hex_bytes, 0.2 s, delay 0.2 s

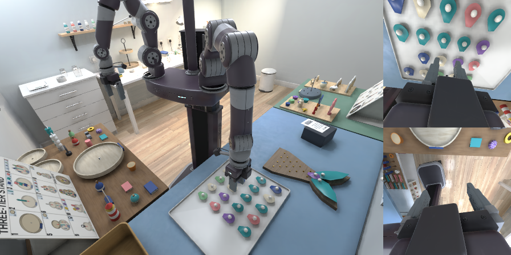R -434 390 884, 0 100 0, -83 0 56, 94. L 132 610 448, 1 100 0, -73 1 -68, 38. Base. Camera 1489, -4 58 81, 100 8 0

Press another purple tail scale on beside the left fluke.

8008008008008008000007A788886280080080098E800800800
